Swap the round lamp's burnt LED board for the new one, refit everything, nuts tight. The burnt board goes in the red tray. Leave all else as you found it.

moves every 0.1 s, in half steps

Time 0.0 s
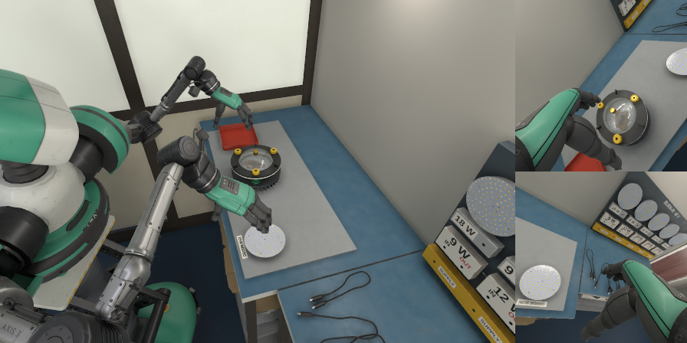C542 R489634361500600500600500492096t515488623i521606624m504606625r487607622l472604602e443604282 L477641469501600500400501509096t515512623i521394624m504394625r487393622l472396602e394652484

hold
B502502505
B506508518
B512516534
B518524549
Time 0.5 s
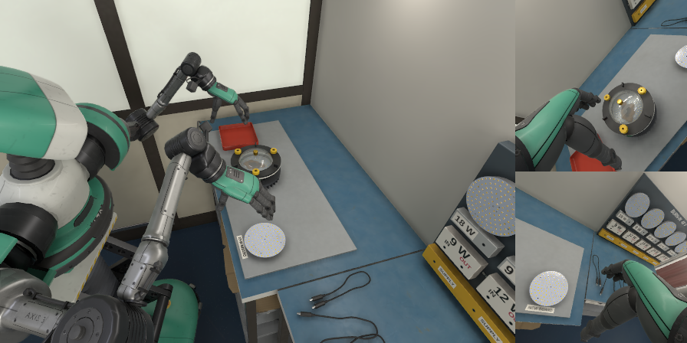C542 R491634370500600501600500497096t515488623i521606624m504606625r487607622l472604602e450604289 L473640476501600501400501504096t515512623i521394624m504394625r487393622l472396602e391652488

B521529560
B523532566
B522532567
B521530562
B518525553
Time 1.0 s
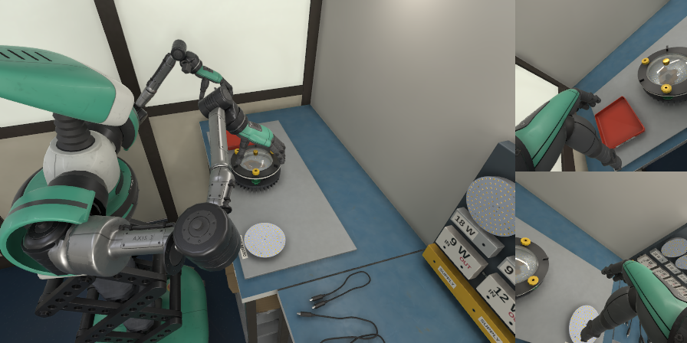C542 R499634420500600500597500522096t515488623i521606624m504606625r487607622l472604602e478604326 L455641519501600500402501478096t515512623i521394624m504394625r487393622l472396602e374652506

B513518539
B507510522
hold
hold
hold
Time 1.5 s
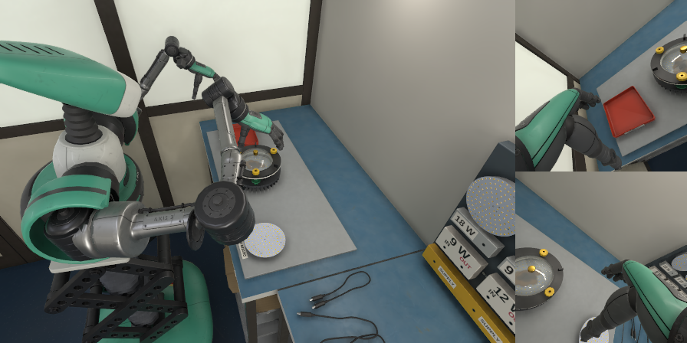C542 R499634430500600500596500528096t515488623i521606624m504606625r487607622l472604602e485604340 L449640526501600500404501473096t515512623i521394624m504394625r487393622l472396602e367652511

hold
hold
hold
hold
hold
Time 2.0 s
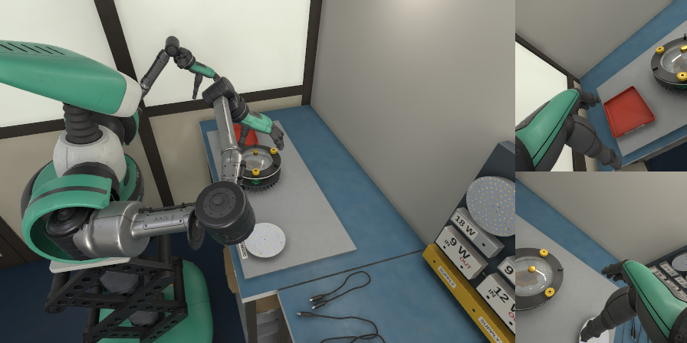C542 R499634431500600500596500528096t515488623i521606624m504606625r487607622l472604602e485604340 L450641526501600500404501473096t515512623i521394624m504394625r487393622l472396602e367652511

hold
hold
R501504502 L500506500
R503520501e504510500 L503520501e513528499
R502540499e509526499 L503536501e525552499
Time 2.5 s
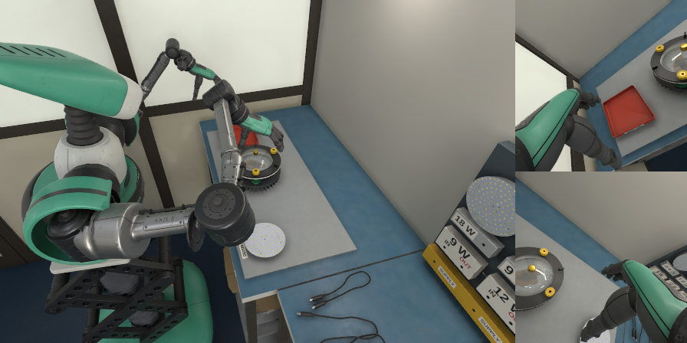C542 R499636431500600500596500528096t515488623i521606624m504606625r487607622l472604602e485605339 L450642526501600500404501473096t515512623i521394624m504394625r487393622l472396602e368654511

R502550499499500503500e514542501 L503548501499500503500e527566498
R503544501e513538502 L503544501e524562497
R500534500e513534502 L499536498500500500500e521556499
R495518499501500497500e510524501 L495518499e518542503
R495500499e503506501 L495502499501500497500e513520502
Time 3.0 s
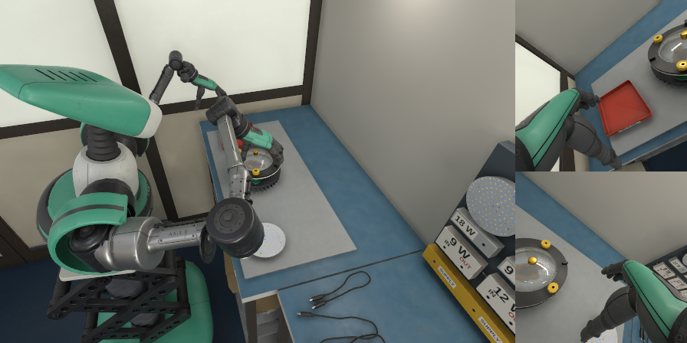C542 R499647430499600500596501528096t515488623i521606624m504606625r487607622l472604602e488615340 L450653526500600500404500473096t515512623i521394624m504394625r487393622l472396602e374670510

Le504504500
R497496499 L499498498500500500500
hold
hold
E494500
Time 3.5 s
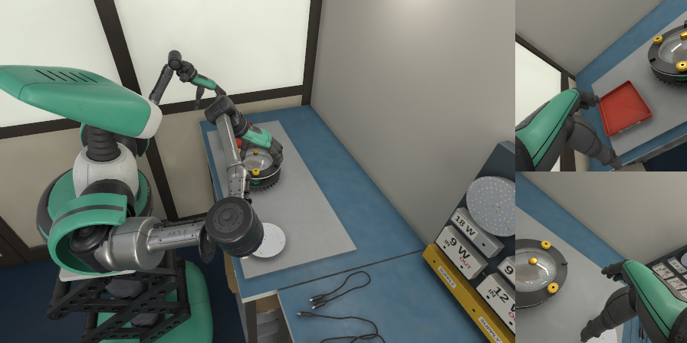C542 R499646430500600500596500528096t515488623i521606624m504606625r487607622l472604602e488614340 L450653526501600500404501473096t515512623i521394624m504394625r487393622l472396602e375670510

E473502
E442504
E414506
E403507
E415507
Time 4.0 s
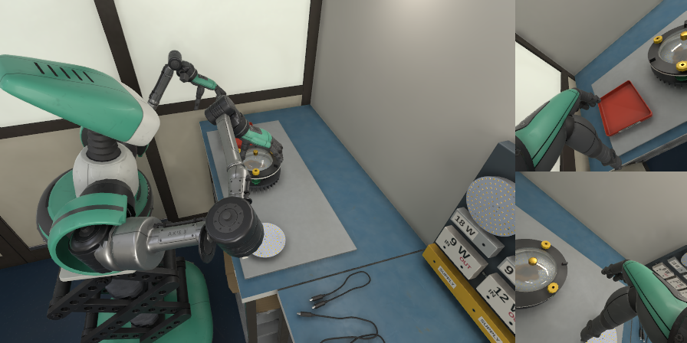C542 R499646430500600500596500528096t515488623i521606624m504606625r487607622l472604602e488614340 L450653526501600500404501473096t515512623i521394624m504394625r487393622l472396602e375670510

E444504
hold
hold
hold
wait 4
Lr500502500
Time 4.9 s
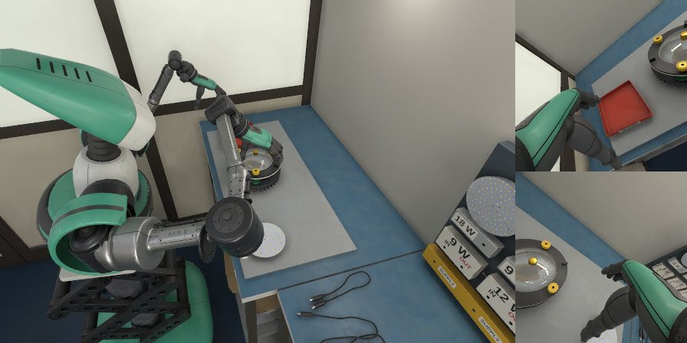C542 R499646430500600500596500528096t515488623i521606624m504606625r487607622l472604602e488614340 L450653526501600500404501473096t515512623i521394624m504394625r487393622l472396602e375670510

Li501500500m501500500r500520501l501508504
Li502500500r501551487l503537506
Li502500500m502500500r502562457l507561486
Lr502541448l506553460
Lr502514463l504526456
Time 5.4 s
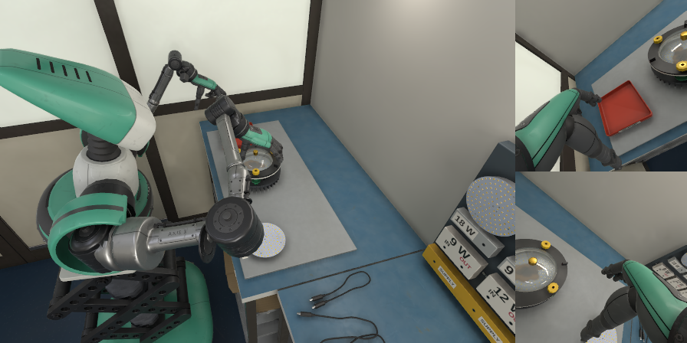C542 R499646430500600500596500528096t515488623i521606624m504606625r487607622l472604602e488614340 L450653526501600500404501473096t515512623i523394624m506394625r489460576l479461579e375670510

Lr501501487l500503474
Ll500500492
R500500496 L503498502t500498501i500506501m500503500r500500496l500499495
R501500470 L525494508t500492501i500511501m500508500e491468516
R502500441 L554490511t500489501i501514501m500512500e492442530
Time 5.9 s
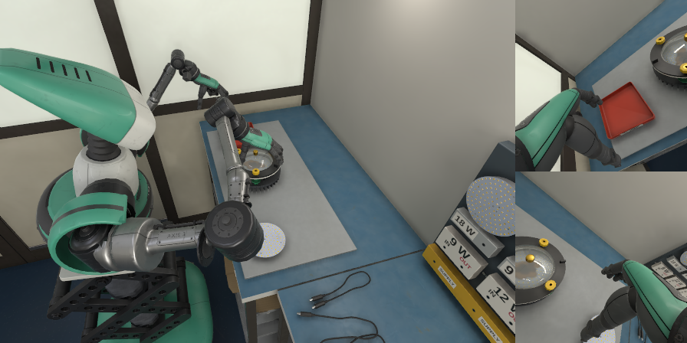C542 R499646426500600500596500528096t515488623i521606624m504606625r487607622l472604602e488615337 L454652528500600500404500473090t515507624i523404626m506399625r490460566l478461560e374667512

R504500410 L582486502500504500500t500488501i501512500m500512500e507422539
R506500387 L598488490501512498500t500488500i500511500m500512500e519414539
R507500377 L580492477501540498500t500488500i500511500m500512500e523430528
R505500376 L553498461499570497500t500488500i500512500m500512500e523456516
R503498376 L536502447499584497500t500488500i500510500m500512500e526468511
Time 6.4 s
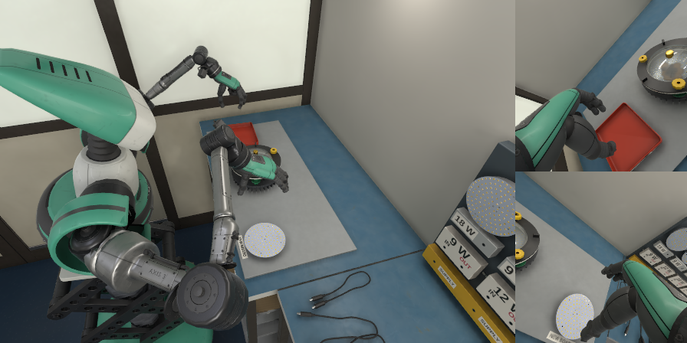C542 R501647399500600501596500528096t515488623i521606624m504606625r487607622l472604602e480619308 L472651523499600500400499501056t515490624i524421626m506417625r490460566l478461560e378648520

R504498377 L528504436499588497500t500490500i500505500m500505500e537480508
R505500376 L525504429499588497500t500498500i500503500m500505500e556500503
R505500376 L526506425498588499500t500497500m500503500e579522495
R506500378 L525506422498588499500t500496499i500504499m500503499e596530487
R506500378 L525506422498588499500t501480496i499510498m500509497r500499498l501500498e600526480
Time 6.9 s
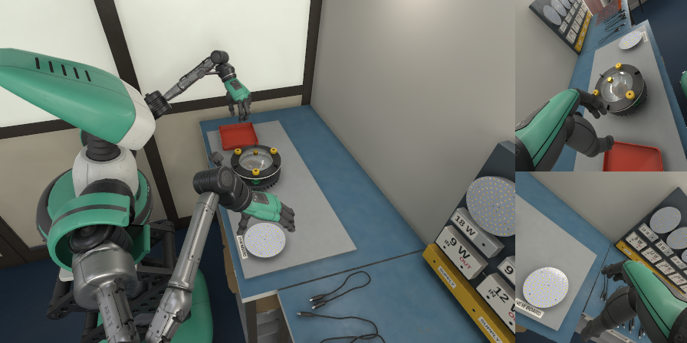C542 R502646366500600501596500528096t515488623i521606624m504606625r487607622l472604602e455625280 L479652505500600500432500574039t515481624i524428625m506426625r490460566l478461560e396649520

R504500377 L522506423500588500500t500497500i500501500m500502500r500499500l501500500e589500482
R504500377 L521508424500588500500t500504501i500496501m500498501r500500501e578476485
R504498377 L522506427500586500500e575466483
R506498383 L522506427500586500500e576460477
R505500404 L521508424500586500500e577456471
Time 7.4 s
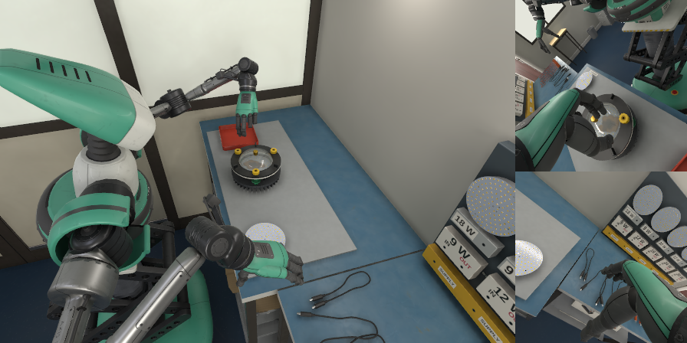C542 R504646333500600501596500528096t515488623i521606624m504606625r487607622l472604602e424630270 L485655484500600500508500600037t515479624i524427626m506427625r490460566l479461560e418644515

R504500430 L523508425499586502500e577452464
R501500463 L523510425499586502500e573436459
R500500488 L523508425498586499500e569414453
L522508427498586499500e561400443
L521510429500584500500e558398428
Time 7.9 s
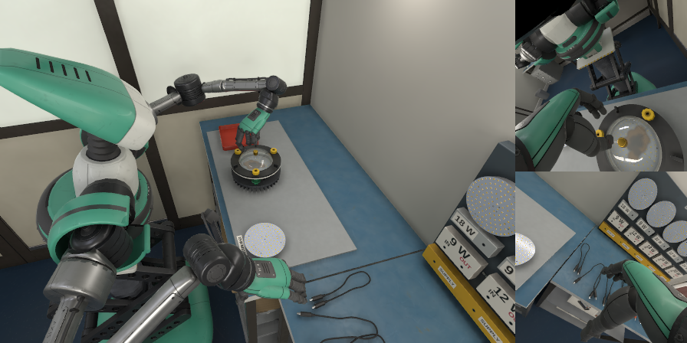C542 R504646323500600500596500528096t515488623i521606624m504606625r487607622l472604602e418631269 L491657463500600499578501563037t515479624i524427626m506426625r490460566l479461560e437624502

L519512435500582500500e550408418
L516516445500574500500e541424418
L510530464500548500500e525462445
L505538480500520500500e512492475
L501528494
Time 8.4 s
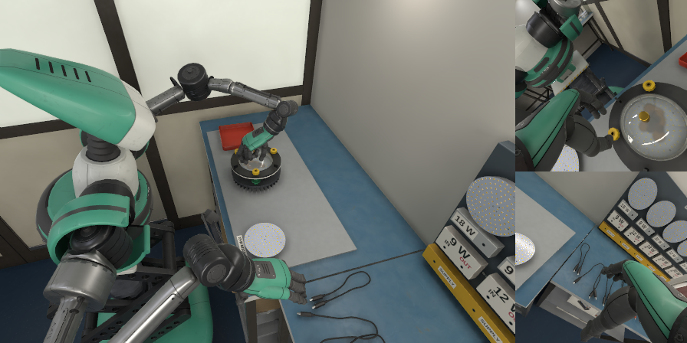C542 R504647323500600500596500528096t515488623i521606624m504606625r487607622l472604602e418631269 L495664450499600500599501515037t515479624i524427626m506426625r490460566l479461560e447609485

hold
hold
hold
hold
L500500500
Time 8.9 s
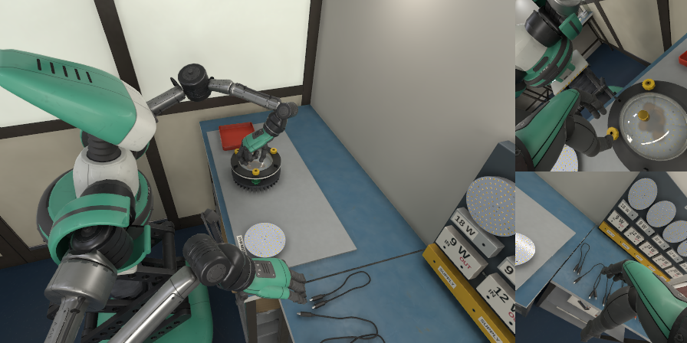C542 R504646323500600500596500527096t515488623i521606624m504606625r487607622l472604602e418632270 L495664450500600500599500515037t515479624i524427626m506426625r490460566l479461560e447610485

L504508498
L511520493
L514528492
L509530496
L501524498
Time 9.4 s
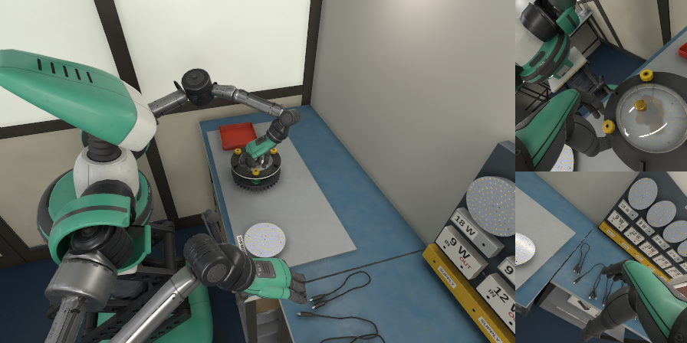C542 R504647323500600500596500528096t515488623i521606624m504606625r487607622l472604602e418632270 L497671449499600500599501515037t515479624i524427626m506426625r490460566l479461560e449613484

L500510500501502498500
L500500500
hold
hold
L500502500
L500506500
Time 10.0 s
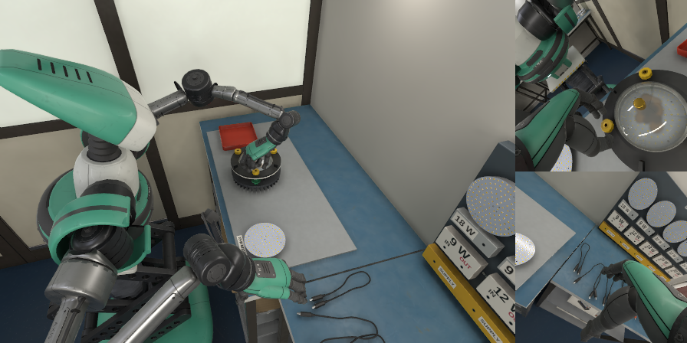C542 R504646323500600500596500527096t515488623i521606624m504606625r487607622l472604602e418632270 L497671449500600500599500514037t515479624i524427626m506426625r490460566l479461560e450613484

L498510499
L498510499
L499510502
L499510502
L500510500
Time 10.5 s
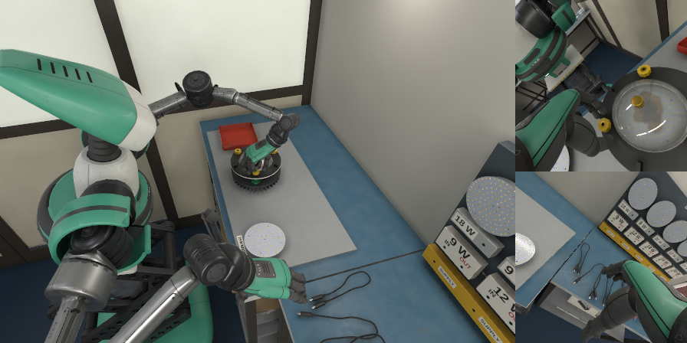C542 R504646323500600500596500527096t515488623i521606624m504606625r487607622l472604602e418632270 L497674449500600500599500514037t515479624i524427626m506426625r490460566l479461560e450615484

L500510500
L500510500
L500510500e502500497
L500500500
hold
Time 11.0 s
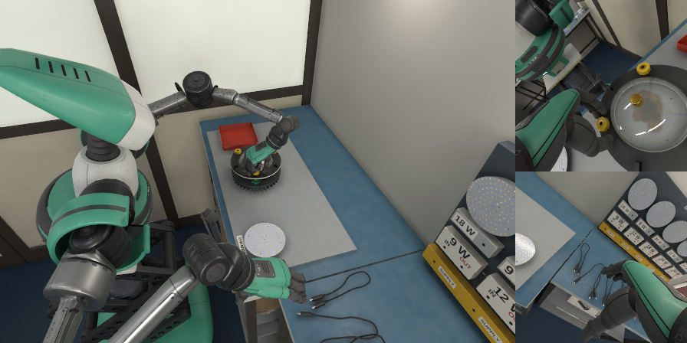C542 R504646323500600500596500528096t515488623i521606624m504606625r487607622l472604602e418631269 L497676449500600500599500514038t515479624i524427626m506426625r490460566l479461560e450615483

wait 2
Lt499501500
hold
L500498500t499497500i500504500m500502500
L498494499t500495500i500506500m500505500
L498490496500496500500i500506500
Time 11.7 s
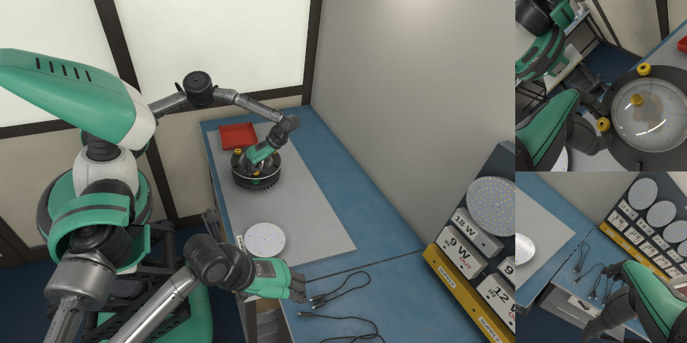C542 R504646323500600500596500527096t515488623i521606624m504606625r487607622l472604602e418631269 L497675449500600500599500514033t515477624i524430626m506428625r490460566l479461560e450615484

L498492496500484500500t500496500i500506500m500505500
L498496499500468500500t500496500i500506500m500505500
L497498501498448499500t500496500i500506500m500505500
L499500502498430499500t500496500i500502499m500505500
L501500503500410500500t500501500m500505500e458496556
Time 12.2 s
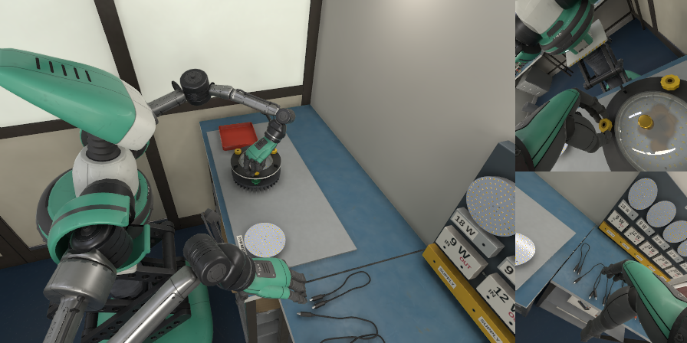C542 R504646324500600500596500528096t515488623i521606624m504606625r487607622l472604602e418631269 L497674449500600500587500549020t515472625i524437626m506436625r490460566l479461560e446616490

L502500504501394498500t500497499i499504499m500501499
L501500503501386498500t501490497i499508498m500503498r500499498l500500498
L501500503499384497500t502484496i498511498m500506497r500500497
L498500503499384497500t503484496i498511497m500508497r500500497l500500497
L498500503499384497500t504486496i498511497r500500497
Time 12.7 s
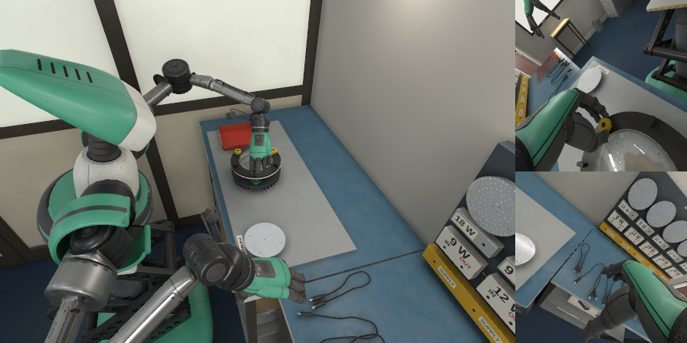C542 R504646324500600500596500527096t515488623i521606624m504606625r487607622l472604602e418632270 L497674449500600501491499600016t512468624i524437626m506436625r490460563l479461557e427614508

L499502502499392497500t506487496r500500497l501499498e423466534
L499500502499402497500r500500497l501499498
L499500502499414497500
L497500501501426498500m500506497r500500497l500500498e472434484
L497500501501432498500
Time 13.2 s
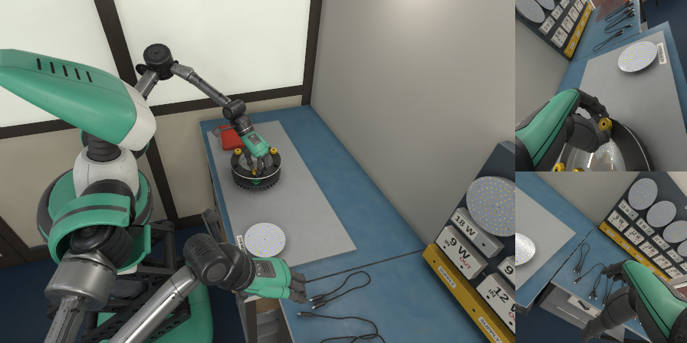C542 R504646324500600500596500528096t515488623i521606624m504606625r487607622l472604602e418632269 L496674449500600500425500566017t515469624i525437626m506437625r491460560l479460554e413602511

L497500501500434500500r500499497l500500498e494438466
L497500501502434501500e502470480
L500500500503432499500i497512496l500499498e513500494
L500500500503432499500e522518501
L498500499503422499500t503485496m500506498r499499499e539530500
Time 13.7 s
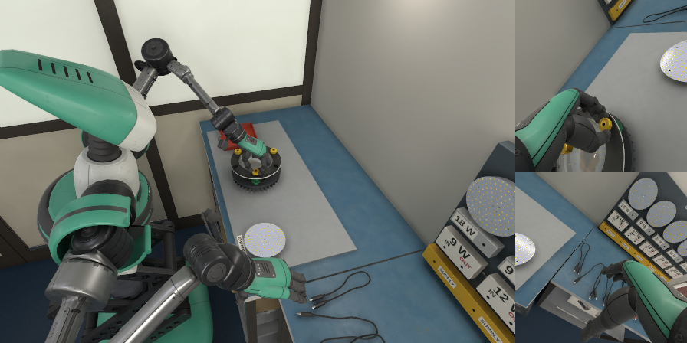C542 R504646324500600500596500528096t515488623i521606624m504606625r487607622l472604602e419632270 L496674449500600499400500503017t515469624i524437626m506437624r491459557l479459551e414596507

L500498500503402499500e562516476
L501498498501388498500
L501498498501382498500r500498499e585478422
L501498498503382499500
L503498499502384501500e574492413
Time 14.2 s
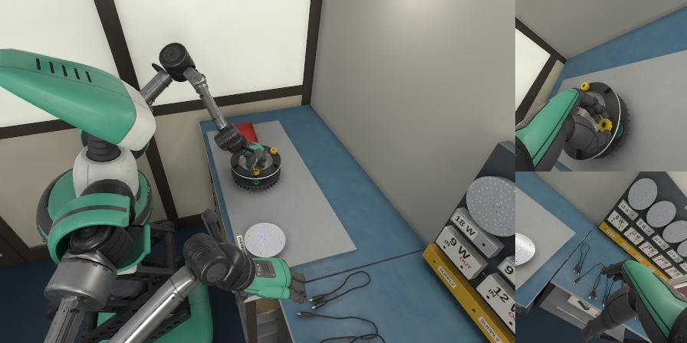C542 R504646323500600500596500528096t515488623i521606624m504606625r487607622l472604602e418632270 L496674448500600499438500422017t515470624i524438626m506438625r490457556l478459551e433596494

L503498499500384500500e563498416
L503498499500384500500e553506425
L502498501500384500500t506484495i498510497m499505498
L502498501500382500500
L502498501500408500500e528526472
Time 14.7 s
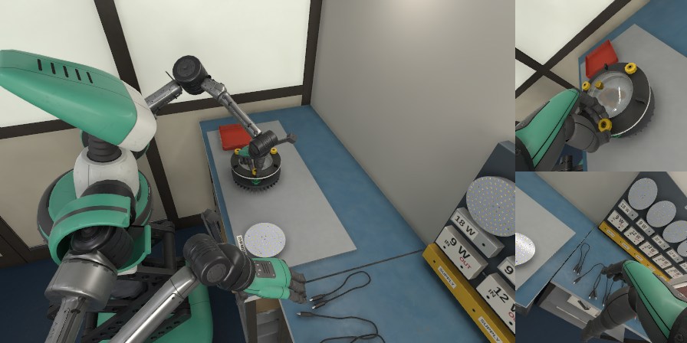C542 R504646323500600500596500527096t515488623i521606624m504606625r487607622l472604602e419632270 L497674448500600500548500412017t514470624i524438626m506437625r490457556l478459551e447599477

L501498503500456500500
hold
hold
hold
L502496501t502492498i499506498m500502499
L502494501499508502500t499500500i500500501m500500501
